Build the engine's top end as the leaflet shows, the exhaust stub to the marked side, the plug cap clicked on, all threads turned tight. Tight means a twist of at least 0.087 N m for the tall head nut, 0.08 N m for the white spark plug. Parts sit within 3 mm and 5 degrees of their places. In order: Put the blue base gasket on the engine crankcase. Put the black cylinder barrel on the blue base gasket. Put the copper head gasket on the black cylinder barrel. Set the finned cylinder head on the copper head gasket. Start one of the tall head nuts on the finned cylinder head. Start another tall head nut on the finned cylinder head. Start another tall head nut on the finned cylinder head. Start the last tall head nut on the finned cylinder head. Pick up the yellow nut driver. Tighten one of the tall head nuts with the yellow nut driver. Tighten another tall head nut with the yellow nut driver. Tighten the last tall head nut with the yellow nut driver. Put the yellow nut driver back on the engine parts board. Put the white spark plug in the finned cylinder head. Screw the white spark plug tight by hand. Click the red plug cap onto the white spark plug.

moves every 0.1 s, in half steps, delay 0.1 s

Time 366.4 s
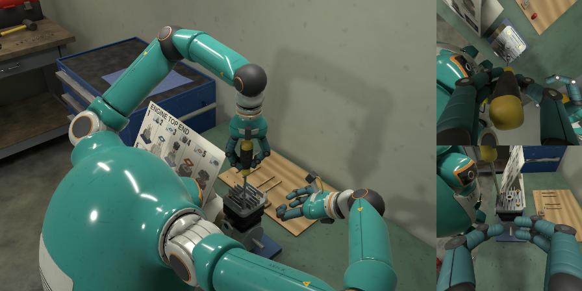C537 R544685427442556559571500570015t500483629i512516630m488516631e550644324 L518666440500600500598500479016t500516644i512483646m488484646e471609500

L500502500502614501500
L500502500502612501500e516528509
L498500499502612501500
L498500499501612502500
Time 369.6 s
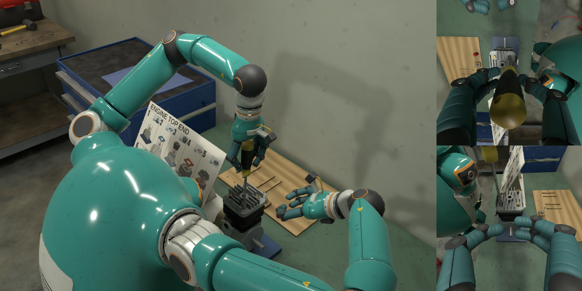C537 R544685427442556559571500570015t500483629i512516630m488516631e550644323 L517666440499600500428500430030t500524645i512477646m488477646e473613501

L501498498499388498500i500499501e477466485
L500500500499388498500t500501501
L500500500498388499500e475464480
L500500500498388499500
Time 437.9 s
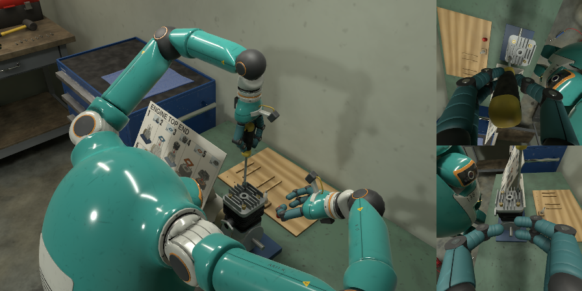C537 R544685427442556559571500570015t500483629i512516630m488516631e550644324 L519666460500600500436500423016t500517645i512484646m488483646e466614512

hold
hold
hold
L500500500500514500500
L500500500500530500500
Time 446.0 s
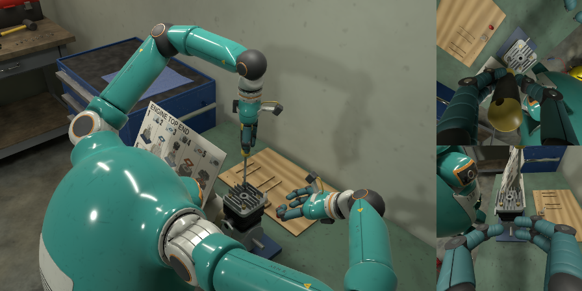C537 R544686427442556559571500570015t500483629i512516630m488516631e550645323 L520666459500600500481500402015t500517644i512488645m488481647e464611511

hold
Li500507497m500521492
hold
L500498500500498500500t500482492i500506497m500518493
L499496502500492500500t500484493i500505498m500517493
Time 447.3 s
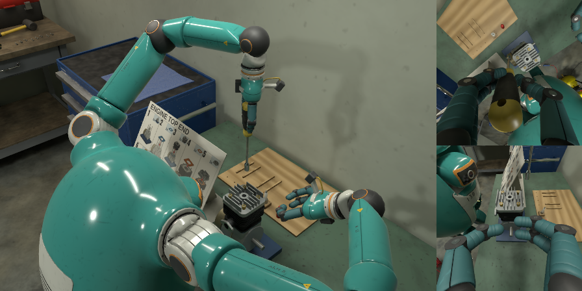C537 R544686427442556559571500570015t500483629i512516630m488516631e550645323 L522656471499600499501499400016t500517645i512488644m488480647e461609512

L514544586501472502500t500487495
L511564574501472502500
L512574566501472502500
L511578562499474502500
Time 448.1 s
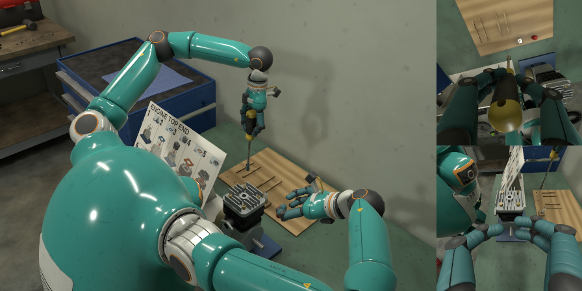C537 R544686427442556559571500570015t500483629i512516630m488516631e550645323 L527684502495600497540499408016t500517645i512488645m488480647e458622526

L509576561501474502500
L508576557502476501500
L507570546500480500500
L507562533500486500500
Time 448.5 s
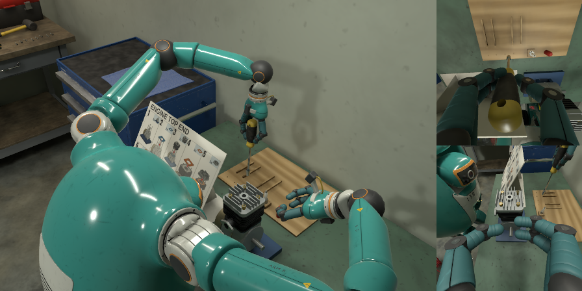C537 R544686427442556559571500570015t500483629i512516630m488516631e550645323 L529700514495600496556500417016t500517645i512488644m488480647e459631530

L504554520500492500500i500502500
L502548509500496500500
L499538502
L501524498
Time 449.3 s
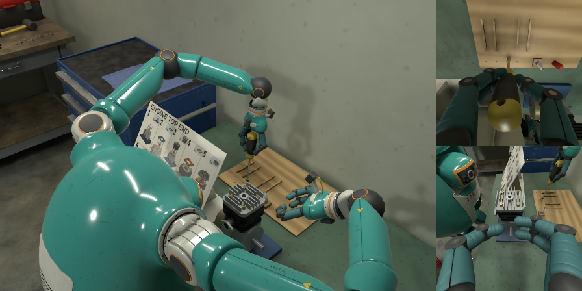C537 R544686427442556559571500570015t500483629i512516630m488516631e550645323 L530714517495600496561500421016t500517645i512488645m488480647e460640532

hold
L500500500
L500504500
L499508502
L500510500
L500510500
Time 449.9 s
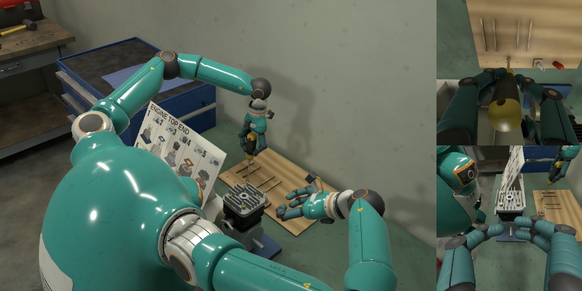C537 R544686427442556559571500570015t500483629i512516630m488516631e550645323 L530715518495600496561500421016t500517645i512488645m488480647e460640532

L500510500i500501500m500519492
L500500500
hold
hold
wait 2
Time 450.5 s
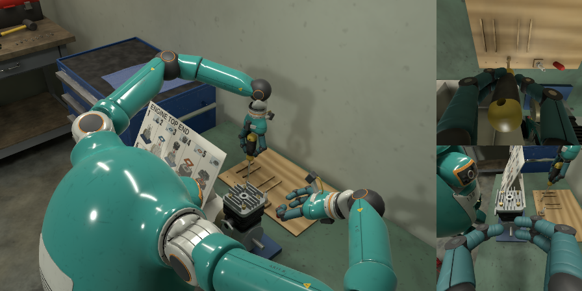C537 R544686427442556559571500570015t500483629i512516630m488516631e550645323 L530716517495600496561500421016t500517645i512488645m488480646e461641532

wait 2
L505500504t500491497i500498501m500514495
L512502510t500494498i500496501m500511496
L522504517502500501500t500496499i500495501m500510497
L531508524502500499500t500497499m500508497
L536512527506500495500t500497499i500498500m500507498
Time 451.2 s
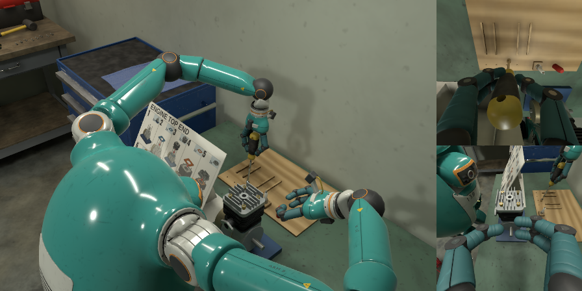C537 R544686427442556559571500570015t500483629i512516630m488516631e550645323 L533716520495600496561500421018t500517645i512485646m488480646e463642531

L537514530506500493500t500498499i500501499
L535518529507500490500m500505499
L535522529510500488500
L533524529510500488500i500500501
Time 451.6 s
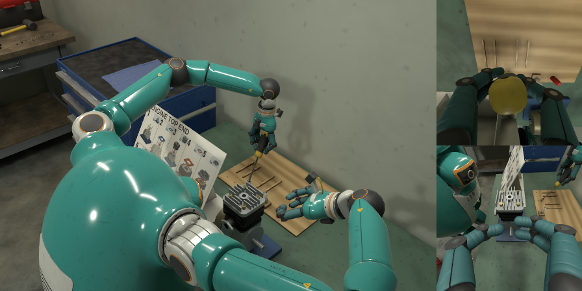C537 R544686427442556559571500570015t500483629i512516630m488516631e550645323 L541719526499600500561500421020t500519645i512484646m488481646e467645529

L532526526510500488500
L532528524510500486500t500498500
L531530524510500486500i500501499m500504499
L529534523510500488500
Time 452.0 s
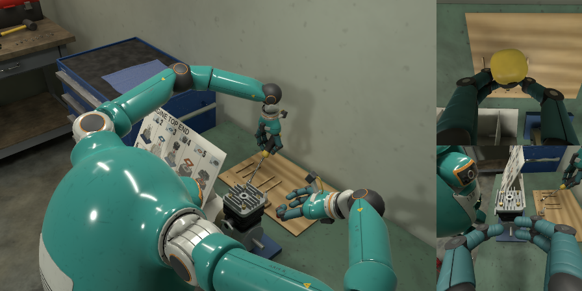C537 R544686427442556559571500570015t500483629i512516630m488516631e550645323 L548725531508599506561500421020t500519645i512483647m488481646e470650527

L527536521510500488500
L524538518510500488500m500502500
L522540517509500490500i500504498m500501500
L520542516507500490500
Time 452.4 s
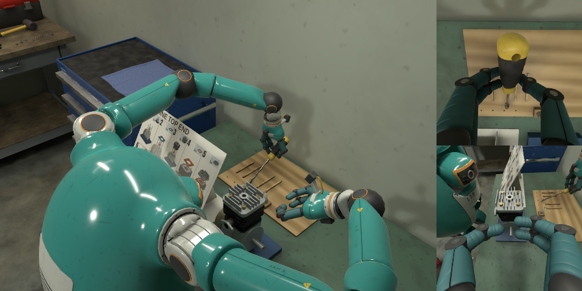C537 R544686427442556559571500570015t500483629i512516630m488516631e550645323 L554732536516598513561500421023t500521646i512481647m488482645e472655526

L517544513507500492500
L515544513506500493500
L514544510504500493500
L510540507504500495500
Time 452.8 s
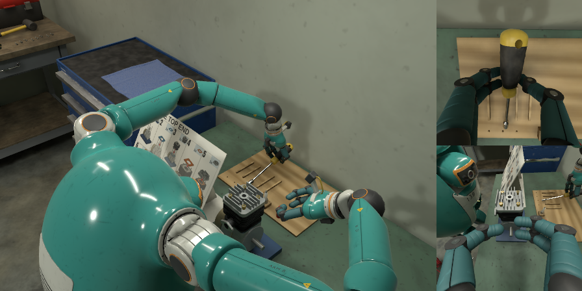C537 R544685427442556559571500570015t500483629i512516630m488516631e550645323 L558742539521596517561501421022t500521646i512481646m488482646e474661525

L506532508503500497500
L503526503
L501522502
L502516501
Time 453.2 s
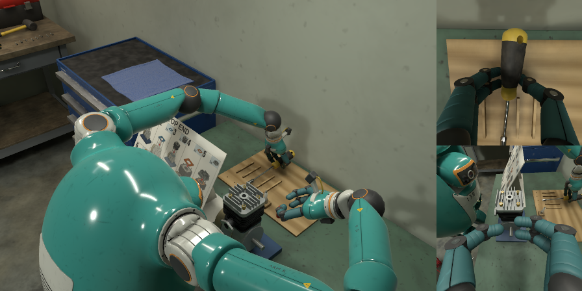C537 R544685427442556559571500570015t500483629i512516630m488516631e550645323 L559749540524595519562500421022t500520646i512481646m488482646e475666523

L502508501
hold
L500502500
hold
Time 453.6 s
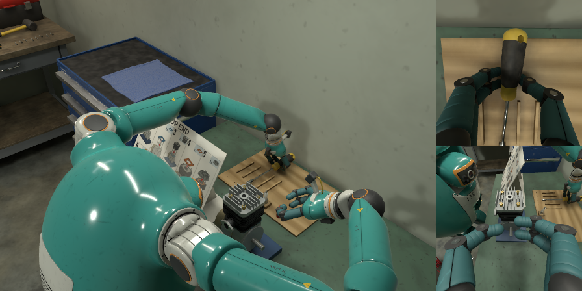C537 R544686427442556559571500570015t500483629i512516630m488516631e550645323 L560751540524595519561500421022t500520646i512481646m488482646e476668522

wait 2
L500500500
L500502500
L500506500
L500508500
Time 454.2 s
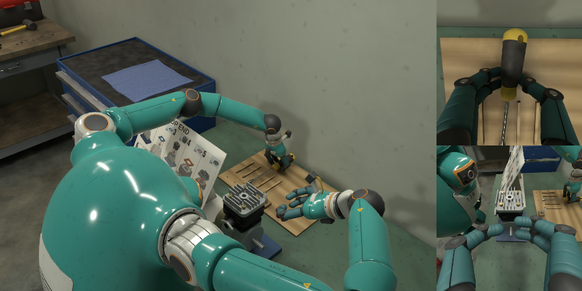C537 R544686427442556559571500570015t500483629i512516630m488516631e550645323 L560752540524595519561500421022t500520646i512481646m488482646e476668522

L500508500
L500500500
hold
hold
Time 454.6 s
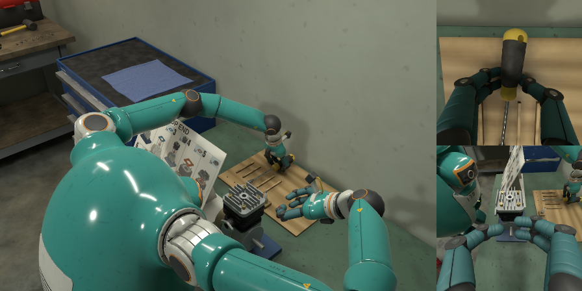C537 R544686427442556559571500570015t500483629i512516630m488516631e550645323 L560752540524595519561500421021t500520646i512481646m488483645e476669522

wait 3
Lt500498499i500502499
Lt500499500i500501500
Lt500502500i500499500m500498500
Li500499500
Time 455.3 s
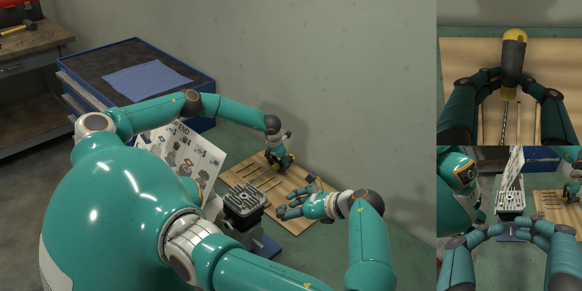C537 R544686427442556559571500570015t500483629i512516630m488516631e550645323 L560752540524595519561500421022t500520646i512480646m488483645e476669522

Li500499500
hold
Lt500502500i500498500m500496500
Lt500503500
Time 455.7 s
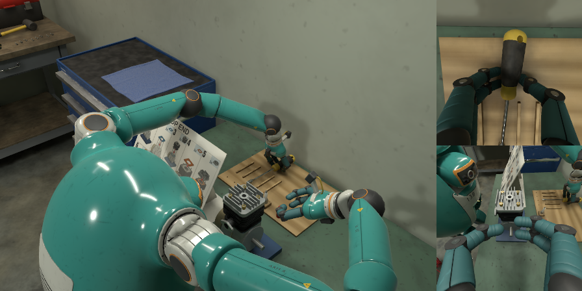C537 R544686427442556559571500570015t500483629i512516630m488516631e550645323 L560752540524595519561500421025t500522646i512479647m488482645e476669522

hold
Lm500498501
Lt500502500i500498500m500498501
Lm500498501
Lt500504499i500495500m500493501
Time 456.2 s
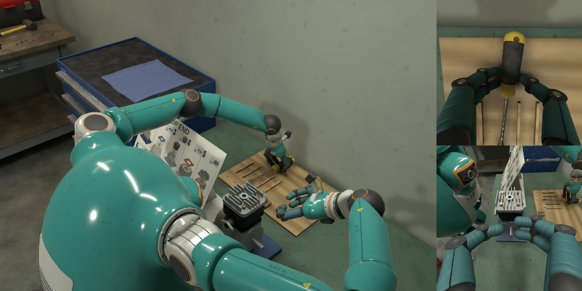C537 R544686427442556559571500570015t500483629i512516630m488516631e550645323 L560752540524595519561500421032t500526646i512476647m488478646e476669522

Lm500492501
Lm500492501
Lm500493501
Li500499500
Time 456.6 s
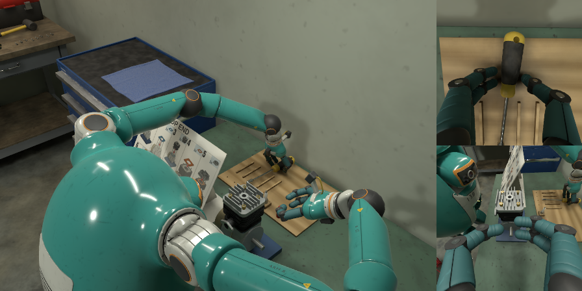C537 R544686427442556559571500570015t500483629i512516630m488516631e550645323 L560752540524595519561500421040t500529645i512472647m488472646e476669522

hold
Lm500497501
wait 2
L500496500t500501500i500499500m500496501
L500490500
L500478500m500499501
L499464498m500502500
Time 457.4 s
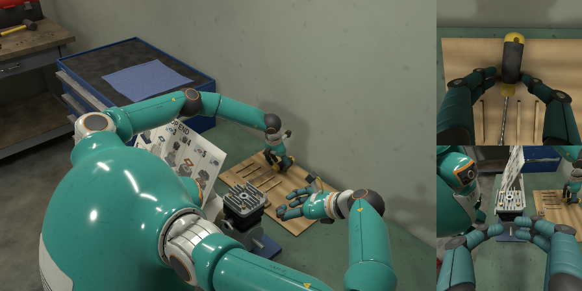C537 R544686427442556559571500570015t500483629i512516630m488516631e550645323 L560751540524595519561500421044t500530645i512471647m488467647e476668522

L497444491m500503499
L494434479499504502500t500496500i500505500m500505499
L490442455496512507500m500506499
L487458431494522513500t500495500i500505500m500505500
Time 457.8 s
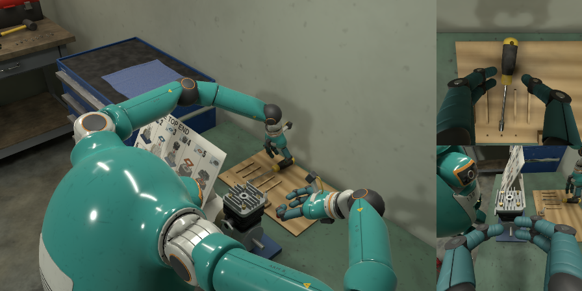C537 R544685427442556559571500570015t500483629i512516630m488516631e550645323 L559739537524595519560501420040t500528645i512473647m488471647e474660525

L485474416492528519500m500505500
L486484413490532520500t500497499i500503499m500502499
L487490411490532520500t500491497i500508498m500507498
L486490413490532520500t500498500i500502500m500502500
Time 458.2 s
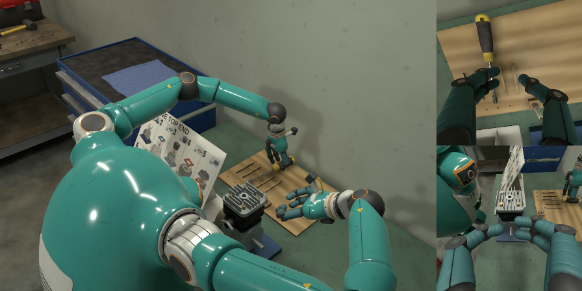C537 R544686427442556559571500570015t500483629i512516630m488516631e550645323 L555734519514599509541502409030t500524645i512477646m488476646e475655524

L485490416490530518500t500495499i500504499m500505499
L487492423493528517500t500504502i500496501m500498501
L490492443494520513500
L494496465495512509500
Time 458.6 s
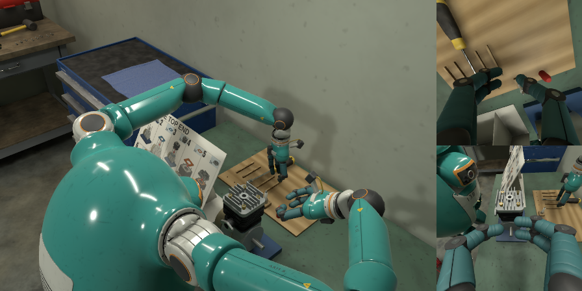C537 R544685427442556559571500570015t500483629i512516630m488516631e550645323 L552732502503600502520501402025t500521645i512479646m488479646e479654519

L498498485
L500500494499502502500
hold
hold
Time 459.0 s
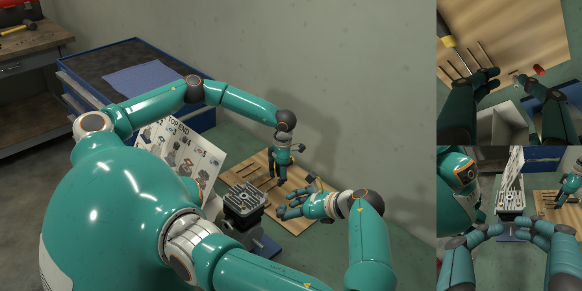C537 R544686427442556559571500570015t500483629i512516630m488516631e550645323 L551731499500600500516500401030t500524646i512477646m488477646e480654517

B499500500
B491500500
B478500500
B468500500
B469500500
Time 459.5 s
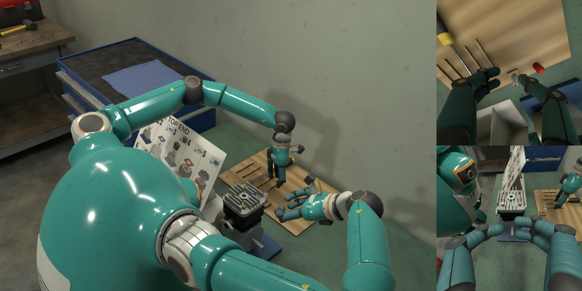C537 R542686425442556559571501570015t500483629i512516630m488516631e547645321 L549732497499600500517500401030t500524646i512477647m488477646e477654514

B481500500
hold
hold
hold
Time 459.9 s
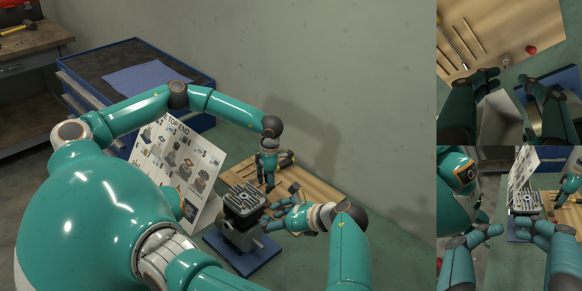C537 R533685418442556559571500570015t500483629i512516630m488516631e540645315 L540731490500600500516500401030t500524646i512477647m488477646e470654508

L498496499
hold
hold
hold
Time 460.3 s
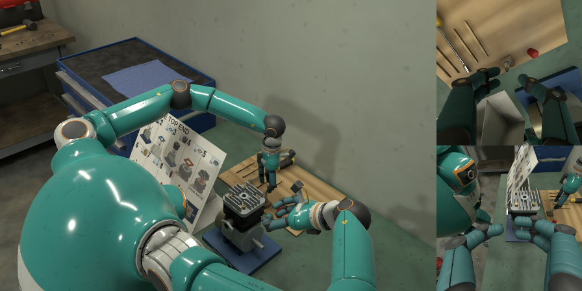C537 R534685419442556559571500570015t500483629i512516630m488516631e541645315 L541731491500600500517500401030t500524646i512477647m488477646e471654509

hold
hold
hold
Le501490496
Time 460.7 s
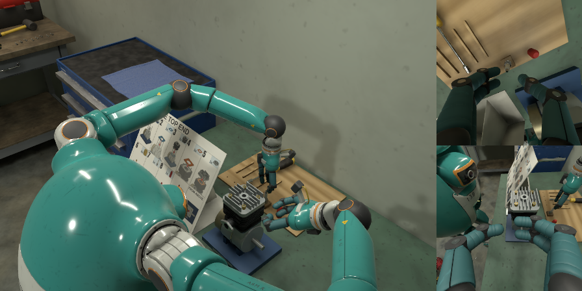C537 R534686419442556559571500570015t500483629i512516630m488516631e541645315 L542731491500600500517500401030t500524646i512477647m488477646e471654509

Le505478491
Le506470485
Le507468483
L500498500e505472485
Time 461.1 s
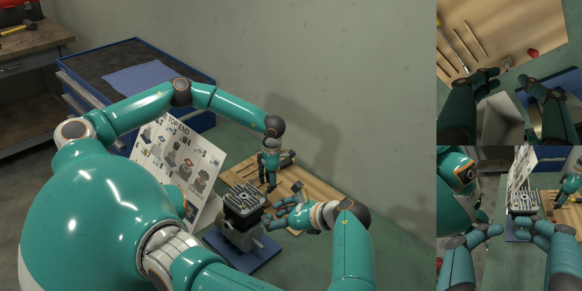C537 R534686419442556559571500570015t500483629i512516630m488516631e541645315 L541731491500600500516500401030t500524646i512477647m488477646e472650507

L500500500e503484490
hold
hold
hold
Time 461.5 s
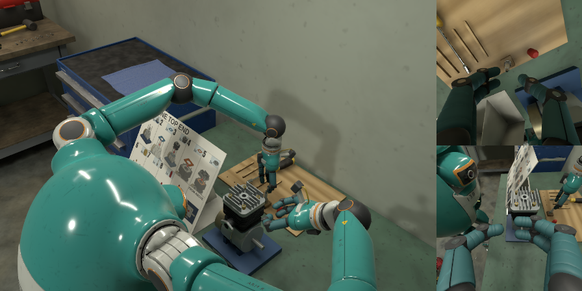C537 R534686419442556559571500570015t500483629i512516630m488516631e541645315 L541731491500600500517500401030t500524646i512477647m488477646e472646505

hold
L500504500
L499512502500498500500
L499524502500496500500
L499534504501494498500
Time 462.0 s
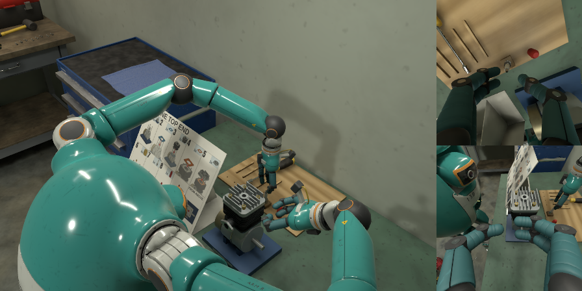C537 R534686419442556559571500570015t500483629i512516630m488516631e541645315 L541732491500600500517500401030t500524646i512477647m488477646e472647505

L499544504
L499548502500498500500
L500548500
L500546500
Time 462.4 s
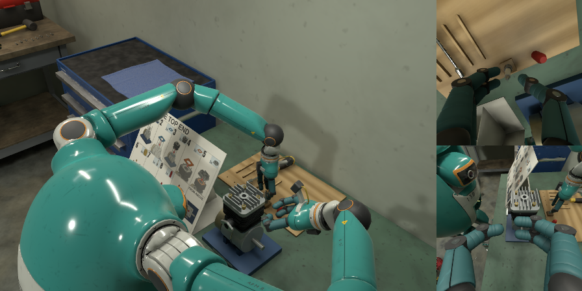C537 R534686419442556559571500570015t500483629i512516630m488516631e541645315 L541739491500600500520500402030t500524646i512477647m488477646e473652505

L499538502
L499528502
L500518500
L501512498
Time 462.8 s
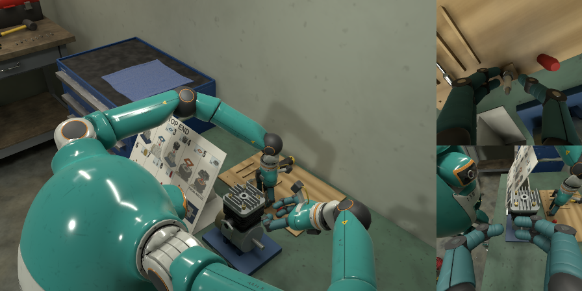C537 R534685419442556559571500570015t500483629i512516630m488516631e541645315 L541749492500600500520500402030t500524646i512477647m488477646e474657504

hold
hold
hold
Lt500495500i500504501m500504500
hold
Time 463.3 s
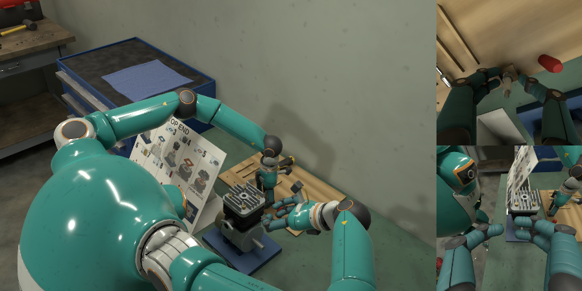C537 R534686419442556559571500570015t500483629i512516630m488516631e541645315 L541750492500600500520500402030t500524646i512477646m488477646e475658504

Lt500495500m500504501
Lt500495500i500505500m500504500
Lt500495500i500505500m500505500
Lt500499500i500505500m500506500
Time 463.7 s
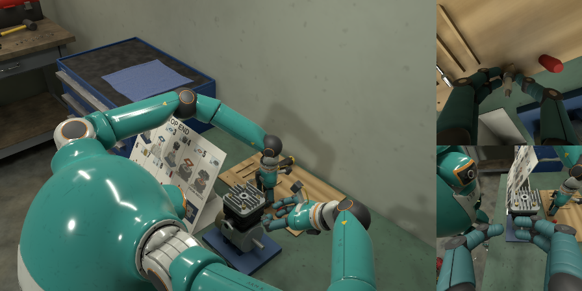C537 R534686419442556559571500570015t500483629i512516630m488516631e541645315 L541750492500600501520501402021t500518646i512478647m488481647e475658504

Li500505500m500501500
Lt500501499i500505500
Li500505500m500500499
Li500505500
Li500505500
Li500505500
Li500505500
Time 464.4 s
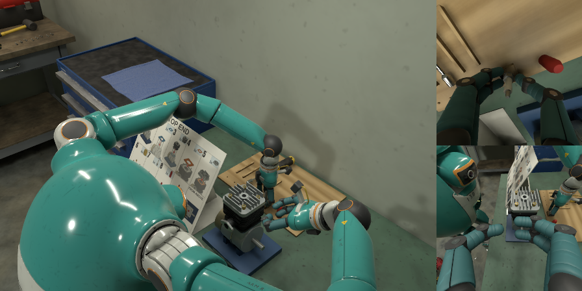C537 R534686419442556559571500570015t500483629i512516630m488516631e541645315 L541750492500600501520501402018t500518645i512483647m488483646e475658504

Lt500497499i500502499m500502499
Lt500494499i500504499m500504499
hold
Lm500505499
Lt500496498
hold
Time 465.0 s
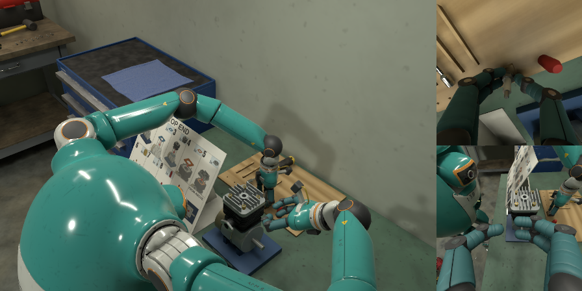C537 R534685419442556559571500570015t500483629i512516630m488516631e541645315 L541750492500600500520500402015t500517645i512487646m488482647e475658504

hold
L498500499
L498494499
L498478499
L499456498
L497430495t500497500i500501500m500504499
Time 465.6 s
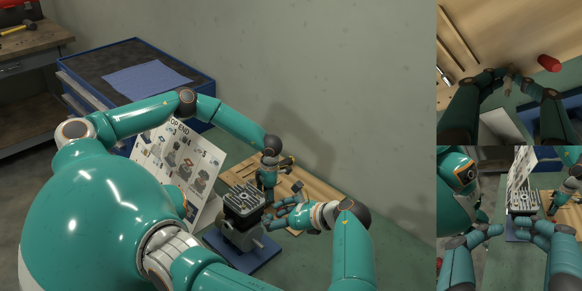C537 R534686419442556559571500570015t500483629i512516630m488516631e541645315 L541748492500600500520500402012t500515644i512487646m488485646e474657505

L497410491500502500500t500498500
L491400481500504500500t500498500i500502500m500502500e482428503
L488418478500506500500t500499502i500503501m500503501e485440500
L491460487t500499502i500503501e492470500
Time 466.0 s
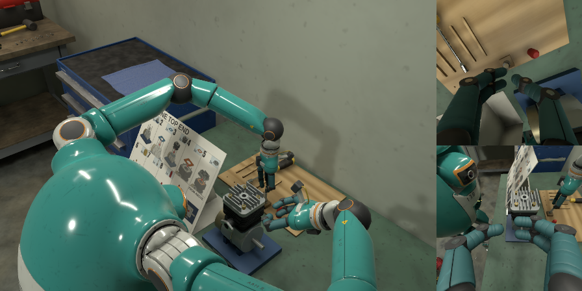C537 R534685419442556559571500570015t500483629i512516630m488516631e541644315 L541733490501600500519500402007t500512644i512488646m488488645e471644506

L497492495t500498502i500504501m500503501
Lt500495500i500505500m500505500
Lt500494500i500505500m500505500
Lt500497499i500503499m500502499
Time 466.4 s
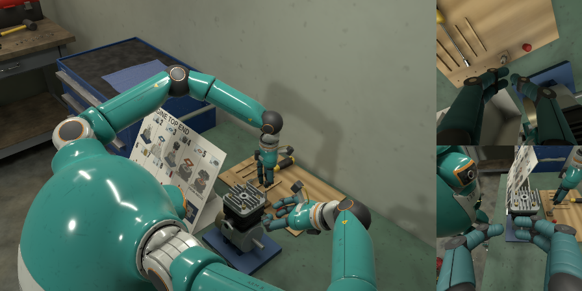C537 R534685419442556559571500570015t500483629i512516630m488516631e541644315 L539725488501600501517500401000t500509646i512492647m488492647e470640506

Lt500498499m500501499
R500500500 L499504502t500505500i500495500m500495500
L503510505t500513500i500487500m500487500
L503516509t500517500i500483500m500484500
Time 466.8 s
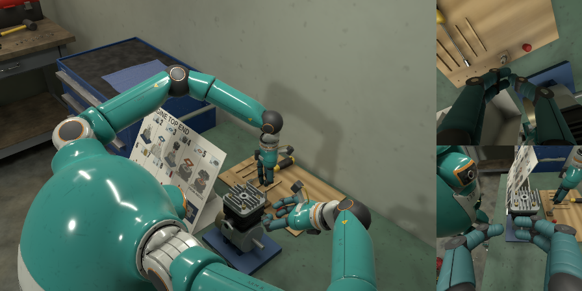C537 R534685419442556559571500570015t500483629i512516630m488516631e541644315 L539725488501600500517500401000t500507645i512494646m488494646e470640506

L505522512t500513500m500487500
L505524512
L505526510
L504526507499502502500
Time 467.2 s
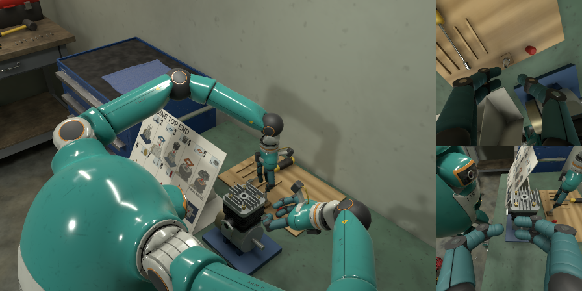C537 R534685419442556559571500570015t500483629i512516630m488516631e541644315 L540729490501600500517500401027t500523645i512479646m488479646e471644506

L503528505
L501530502500500500500
L499536502
L500540500
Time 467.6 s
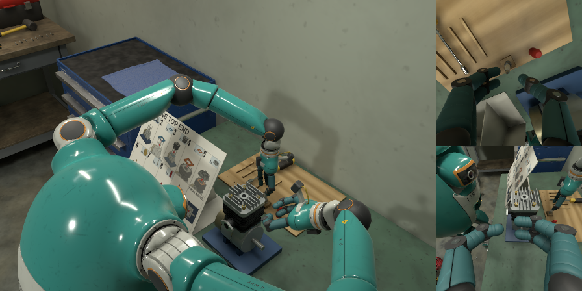C537 R534685419442556559571500570015t500483629i512516630m488516631e541644315 L541735491500600500516500401030t500524645i512477646m488477646e472648506

L500542500
L500542500
L499536502
L500530500
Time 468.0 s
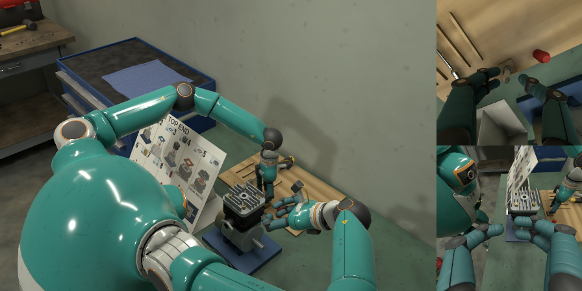C537 R534685419442556559571500570015t500483629i512516630m488516631e541644315 L541744491500600500517500401030t500524645i512477646m488477646e473654505

L500520500
L500512500
L500508500
L500504500
